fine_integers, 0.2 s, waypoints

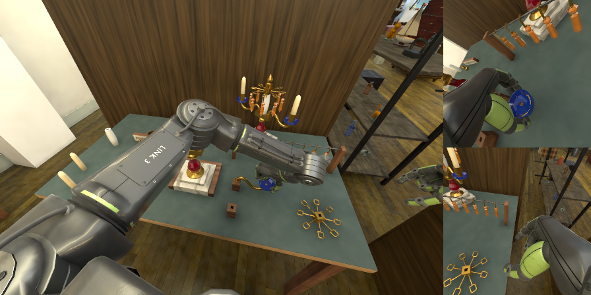R 519 -303 201, 0 50 -87, 100 0 0, 34, tips 15 13 124, 16 80 126, 6 43 74, -10 40 66, -21 39 59. L 505 34 67, -2 8 -100, -62 -79 -5, 51, tips 15 -12 124, 24 -78 125, 6 -77 125, -10 -42 56, -22 -42 51. Base. Head 24 42. Camera 99 31 573, 68 30 -67, 41 -91 0
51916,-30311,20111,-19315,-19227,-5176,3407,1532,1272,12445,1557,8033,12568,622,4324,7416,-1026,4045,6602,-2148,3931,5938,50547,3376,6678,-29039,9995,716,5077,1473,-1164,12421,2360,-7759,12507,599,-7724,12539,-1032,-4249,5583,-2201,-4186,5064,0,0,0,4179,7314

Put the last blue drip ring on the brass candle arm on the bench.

51923,-30304,20115,-19319,-19228,-5166,3392,1542,1281,12447,1561,8026,12567,624,4326,7426,-1033,4057,6555,-2123,3930,5923,50517,3351,6466,-29038,9994,714,3571,1507,-2689,12264,2281,-7028,12412,595,-6905,12304,-1038,-4304,5522,-2161,-4186,5055,-7,-16,2,4171,7314
